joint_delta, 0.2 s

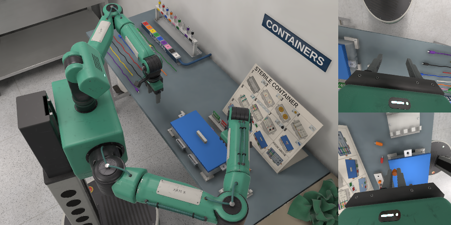R joints 93 41 -90 103 92 -91 -40, 583 -183 136, 1 0 -100, -98 -21 -1, 14. L joints 102 61 -104 141 -88 84 -89, 372 232 108, 0 0 -100, -21 98 0, 70. Torso joints 607. Base. Camera 82 -794 1274, 21 60 -77, 94 -34 0

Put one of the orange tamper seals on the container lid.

R494564503565496499501486 B500500500
